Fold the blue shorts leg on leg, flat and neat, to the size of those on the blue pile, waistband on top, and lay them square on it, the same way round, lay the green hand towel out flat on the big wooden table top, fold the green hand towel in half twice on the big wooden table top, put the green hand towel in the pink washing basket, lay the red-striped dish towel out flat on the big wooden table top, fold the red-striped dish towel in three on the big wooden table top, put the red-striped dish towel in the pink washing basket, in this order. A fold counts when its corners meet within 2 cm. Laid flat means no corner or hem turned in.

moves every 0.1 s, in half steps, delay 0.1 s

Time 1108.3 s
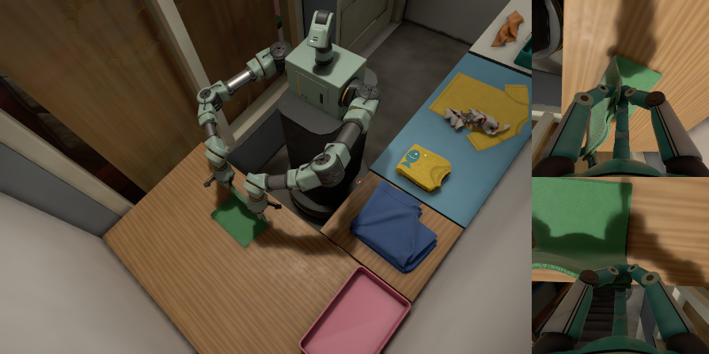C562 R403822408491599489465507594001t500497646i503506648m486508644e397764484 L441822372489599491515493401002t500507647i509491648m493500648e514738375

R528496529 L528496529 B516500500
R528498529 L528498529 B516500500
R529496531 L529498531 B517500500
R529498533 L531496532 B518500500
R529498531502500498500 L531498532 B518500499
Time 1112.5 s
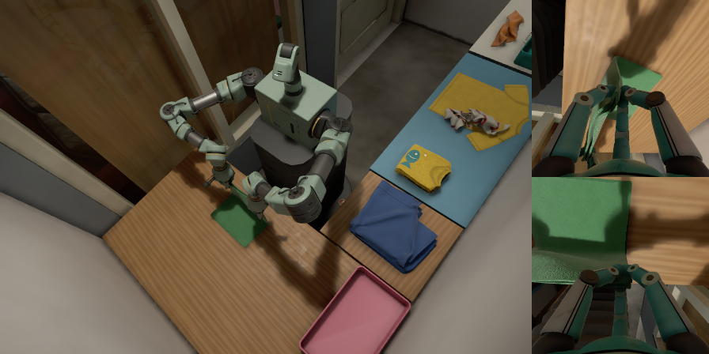C562 R403822408492599490466506594001t500497646i503506648m486509644e360758464 L441822372490599491516493401002t500507647i509491648m493500648e493724341

R489496494507500493500 L491498490507500493500
R485498491510500491500 L488498486508500491500
R482498489510500491500 L486500486508500491500
R482498487510500491500 L485500483508500489500
R482498485510500491500 L483502483508500489500
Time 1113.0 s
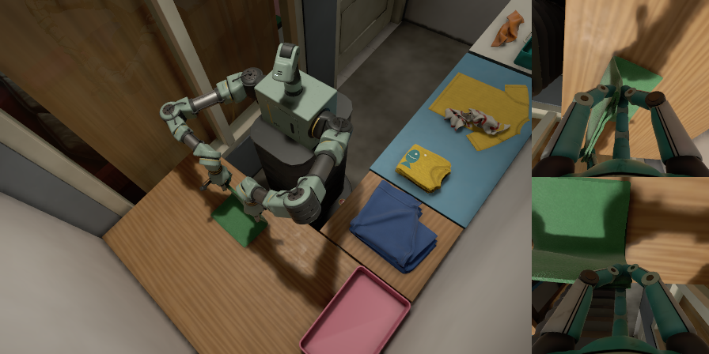C562 R400822406498600497466502594001t500497646i502506648m486509644e360758464 L439822369497600497515498401002t500507647i509491649m493500648e492726340

R481502483510500491500 L483504481508500489500
R481508481510500491500 L483508481510500489500
R481512481512500492500 L481512479510500489500
R481514481512500492500 L481514479510500489500
R481516481512500492500 L481516479508500489500
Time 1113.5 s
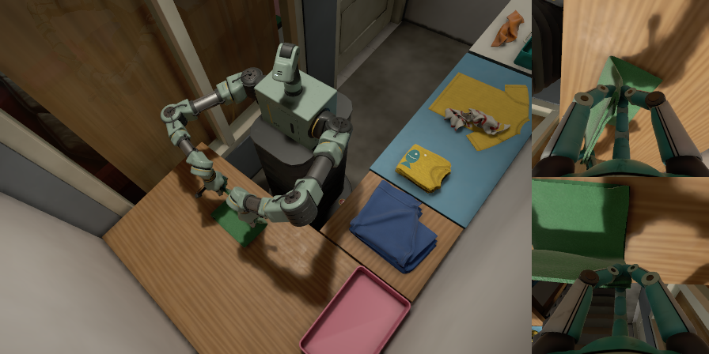C562 R395825402504600505466497594001t500497646i502506648m486509644e361760461 L434824364505600504516503401002t500507647i509490649m493500648e489731340

R483518483510500491500 L481518481508500489500
R483520483510500491500 L483520481508500489500
R483520483509500493500 L483520483508500491500
R483520481509500493500 L485520483508500491500
R485522481509500493500 L485522483508500491500
